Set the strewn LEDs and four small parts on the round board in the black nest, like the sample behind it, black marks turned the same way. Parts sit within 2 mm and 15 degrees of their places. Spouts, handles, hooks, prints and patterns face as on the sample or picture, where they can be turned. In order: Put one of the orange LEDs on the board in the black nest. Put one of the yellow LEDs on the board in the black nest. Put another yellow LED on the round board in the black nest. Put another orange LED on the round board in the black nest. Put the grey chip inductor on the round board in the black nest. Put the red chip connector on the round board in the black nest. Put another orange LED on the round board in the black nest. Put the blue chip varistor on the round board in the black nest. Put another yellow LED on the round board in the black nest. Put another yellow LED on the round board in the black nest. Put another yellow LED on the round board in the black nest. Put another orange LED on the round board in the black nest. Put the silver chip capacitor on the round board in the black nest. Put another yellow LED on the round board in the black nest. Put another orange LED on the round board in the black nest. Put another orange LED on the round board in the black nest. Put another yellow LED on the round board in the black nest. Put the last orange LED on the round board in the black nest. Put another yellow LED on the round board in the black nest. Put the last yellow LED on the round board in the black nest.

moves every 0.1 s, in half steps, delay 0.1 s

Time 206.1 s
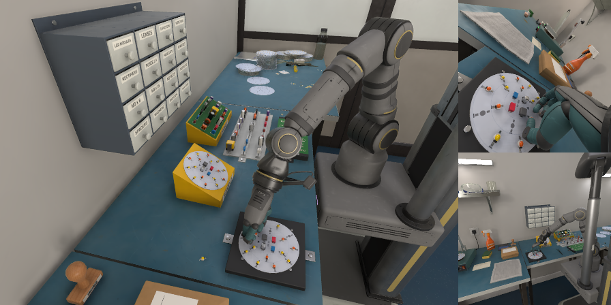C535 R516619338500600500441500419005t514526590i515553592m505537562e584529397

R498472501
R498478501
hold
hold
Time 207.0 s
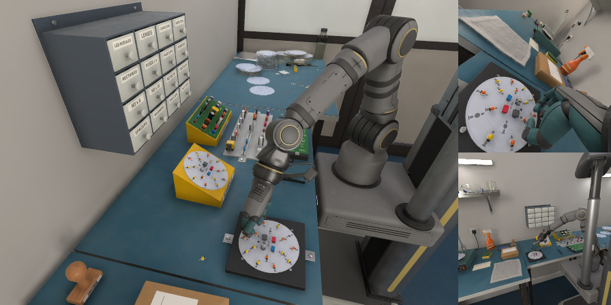C535 R514614341500600500439500421010t514523590i515556592m505537562e587528399

R445466594500526500500
R440464610500528500500
R441464622500528500500
R445466627500526500500
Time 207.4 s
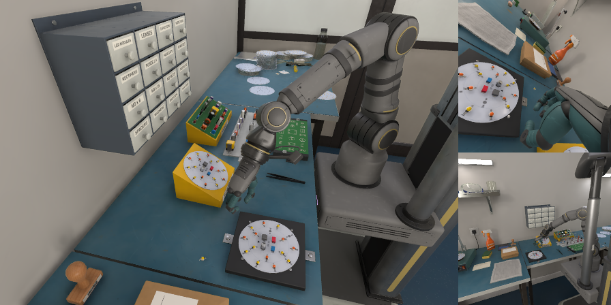C535 R506608356500600500428500431012t514522590i515557592m505537562e588527402

R453468631500524500500
R463470633500524500500
R472474636500522500500
R478476640500520500500
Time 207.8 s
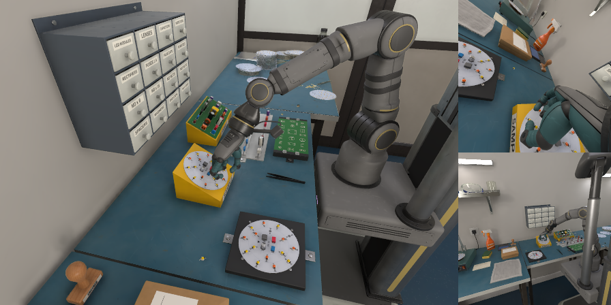C535 R498603378500600500419500442012t514522590i515557592m505537562e590527406

R486480641500520500500
R493486640500520500500
R503494640500520500500
R510500640502518499500
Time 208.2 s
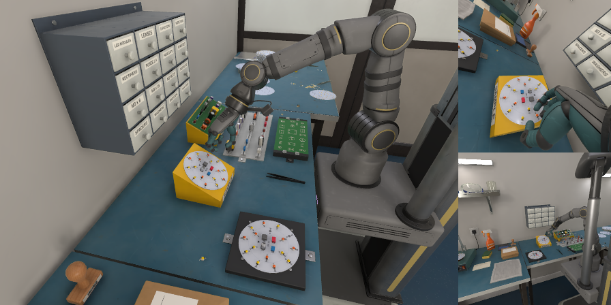C535 R496600401500600499413499451012t514522590i515557592m505537562e590526409

R519504641502518499500
R526506638502518499500
R535506636500518500500
R543508633500518500500
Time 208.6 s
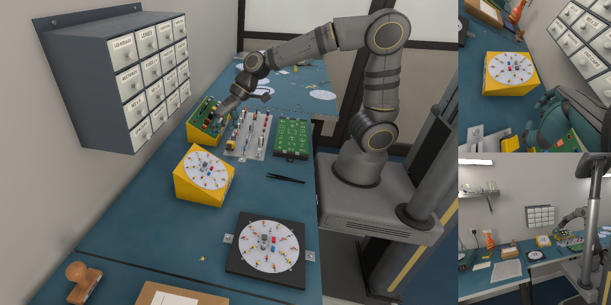C535 R499600424500600500408500461012t514522590i515557592m505537562e590526412

R552508631500518500500
R558510629502520499500
R564508625502520499500
R571510621502522499500
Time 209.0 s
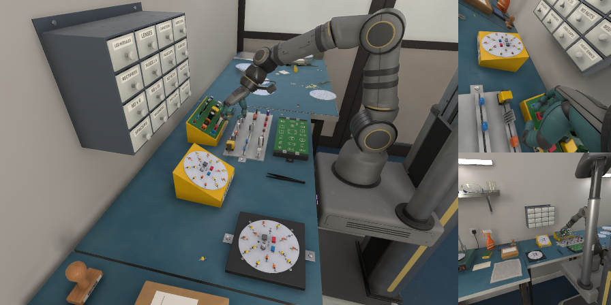C535 R508602446500600500404500471012t514522590i515557592m505537562e591527414

R578510617500522500500
R584512612500524500500e497502512
R589514608500524500500e497502512
R593516603500526500500
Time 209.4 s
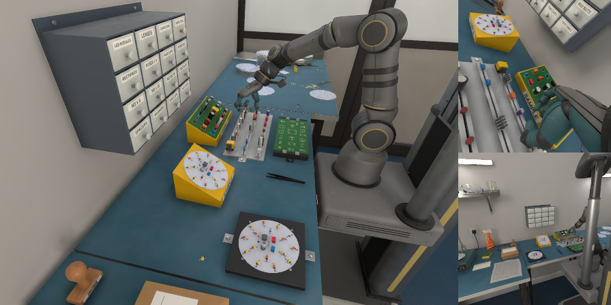C535 R521604466500600500401500484012t514522590i515557592m505537562e591527417

R596518601502528499500
R599520598502532499500
R598524597502536499500
R594528595500536500500
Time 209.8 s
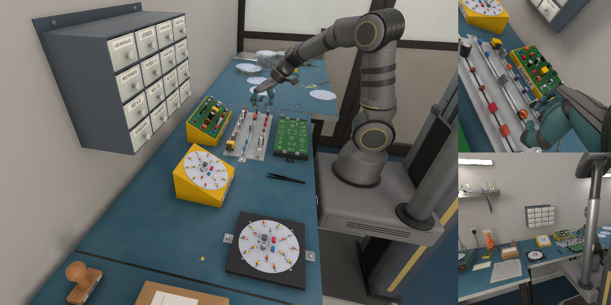C535 R537607482500600500400500500012t514522590i515557592m505537562e591528420

R578530584500534500500
R562528569500528500500
R539526546502520499500
R522522526
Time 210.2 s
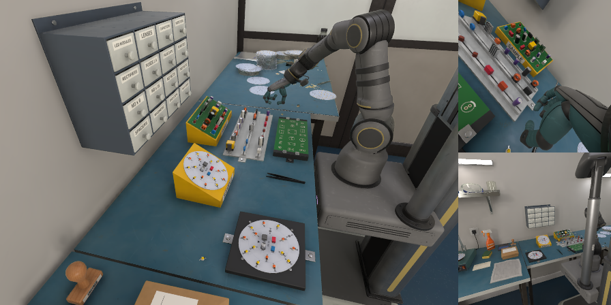C535 R550612496499600500402499519012t514522590i515557592m505537562e587530426

R508518511
R501510504500502500500
hold
hold
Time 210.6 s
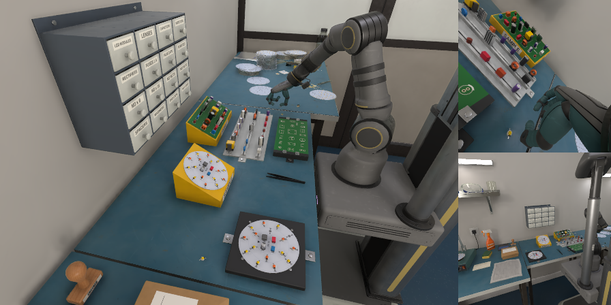C535 R552615498500600500403500522012t514522590i515557592m505537562e586530427

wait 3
R502500499500506500500
R503500498500512500500
R505500496500520500500
R505500494500528500500
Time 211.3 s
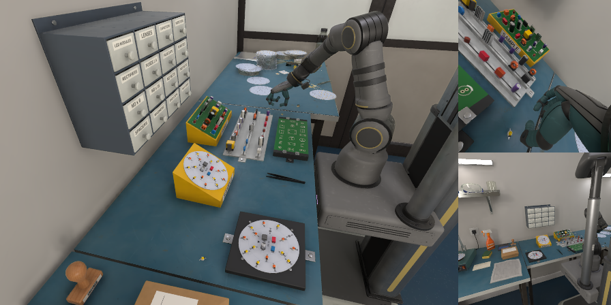C535 R552615498499600500404499526012t514522590i515557592m505537562e587530426

R507500492500536500500
R510502493499542498500
R511502492499544498500
R510502493499546498500
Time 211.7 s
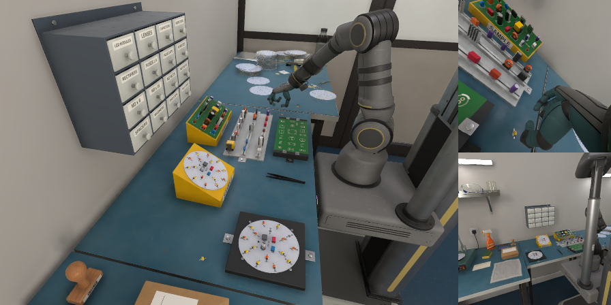C535 R554615497500600500411500546012t514522590i515557592m505537562e592527421

R511504492500546500500
R511506492502546499500
R511508492502546499500
R510508493500546500500
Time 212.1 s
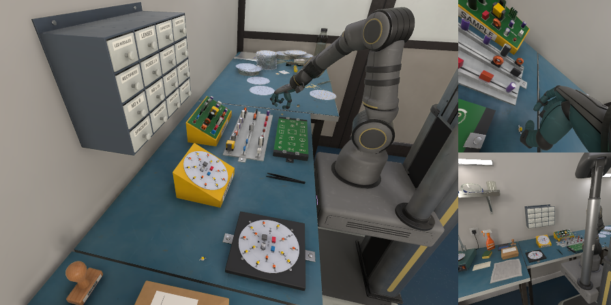C535 R556616495500600500426500568012t514522590i515557592m505537562e598526417

R511510494500546500500
R511510494500544500500
R508510497500538500500
R504510499500532500500
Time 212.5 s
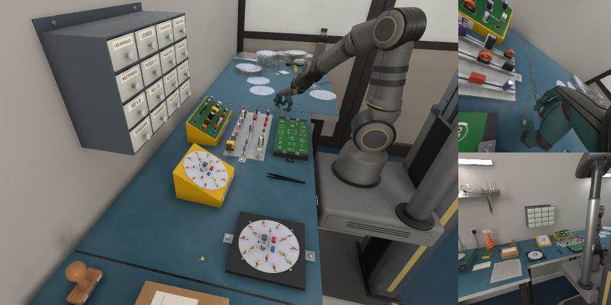C535 R558617494500600500446500584012t514522590i515557592m505537562e601525415

R504514505500522500500
R503514508
R502512509500506500500
R502508509
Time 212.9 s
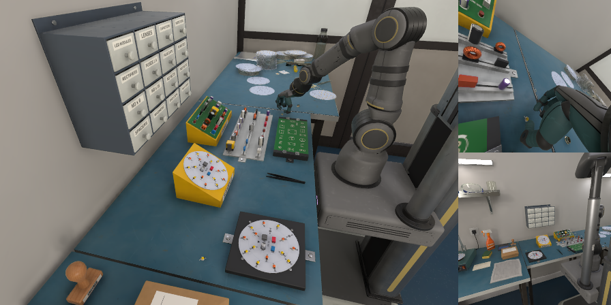C535 R559619495500600500457500590012t514522590i515557592m505537562e599526416

hold
hold
hold
hold
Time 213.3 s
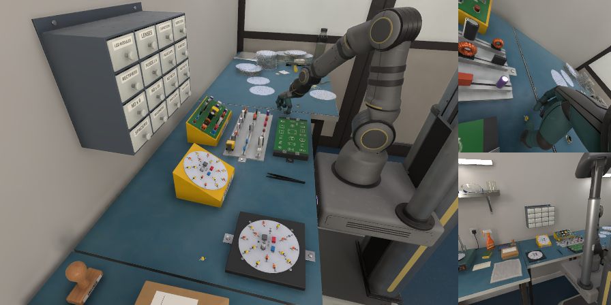C535 R559620496500600500458500591012t514522590i515557592m505537562e598526416

R497508500t500505500i500495500
R496514501
R496518501i500495500
R497516502i500495500
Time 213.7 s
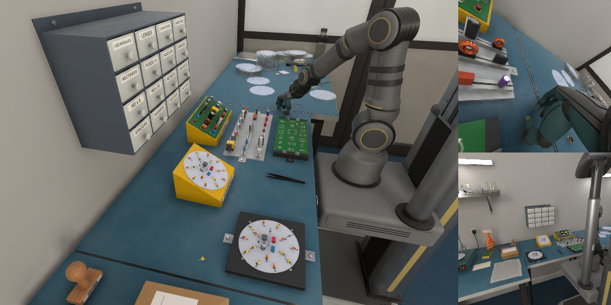C535 R558622496500600500458500591006t514526590i515552592m505537562e597526417

R498510501i500495500
Rt500501500i500495500
R500502500t501502500i501495500
Rt501503500i501495499
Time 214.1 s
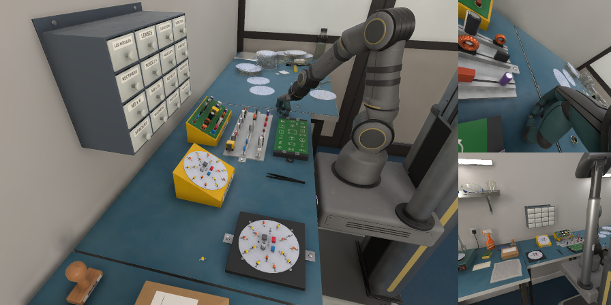C535 R558623496500600500458500591001t514527590i515547592m505537562e596526418

Rt500504500i500495499
Rt500504500
Rt500501499i500498499
Rm500500498
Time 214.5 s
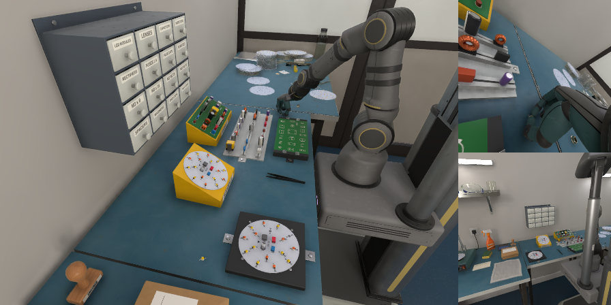C535 R558623496500600500458500591000t515529591i516545592m505537562e596526418

Rm500500497
hold
R498490501m500500498
R497480500
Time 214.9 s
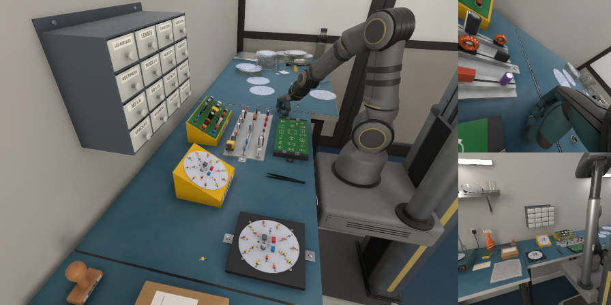C535 R558623496500600500458500591000t515528590i516544592m506537560e596526418

R489466496500496500500t500502499
R479456488500494500500
R458446474500488500500
R437440463500482500500
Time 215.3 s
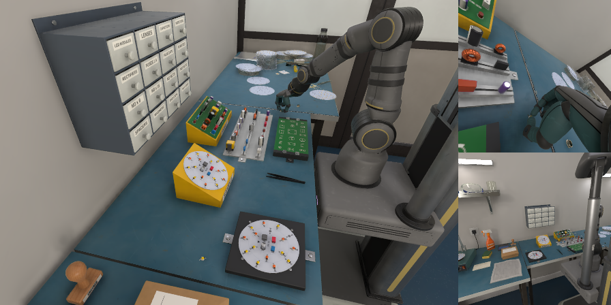C535 R555617494500600500455500589000t515528590i516544592m506537559e601525415

R415444444500476500500
R400456430500472500500
R393472415500472500500
R392484403500474500500
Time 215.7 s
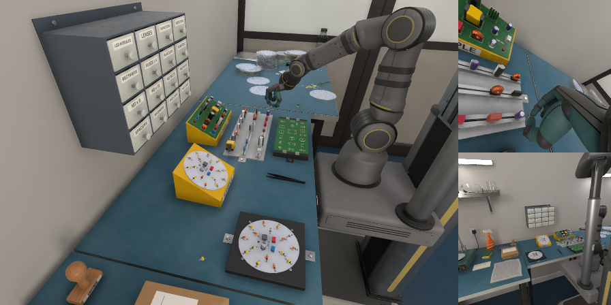C535 R540608483500600500442500582000t515528590i516544592m506537559e605525413

R399492396499478498500
R406496388500478500500
R414498382498480501500
R420498377498480501500
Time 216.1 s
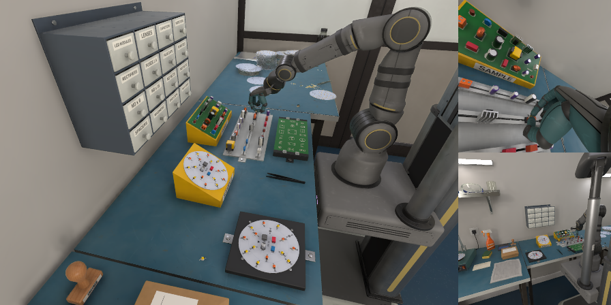C535 R524607465500600501432500573000t515528590i516544592m506537559e603525411

R431498372498482501500
R438498369500484500500
R450500365500484500500
R458500361500484500500
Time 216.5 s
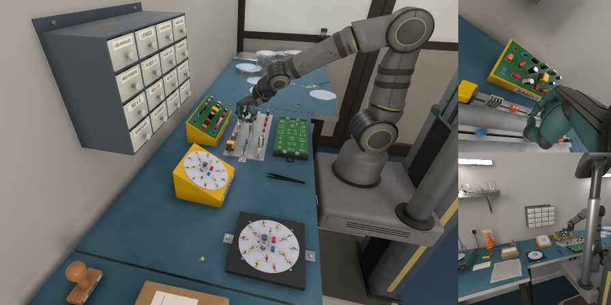C535 R513607443500600501425500566000t515528590i516544592m506537559e602525410

R470502360498484501500
R478502358497484500500
R490504357497484500500
R499504356499482498500
